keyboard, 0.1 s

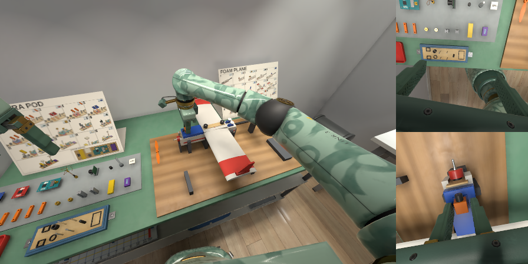R -49 409 417, -2 100 0, -31 0 95, 28. L -379 233 164, 0 100 0, 99 0 14, 110. Base. Head -8 46. Camera 563, 0 72 69, 100 0 0

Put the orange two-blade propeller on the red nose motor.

R> r5
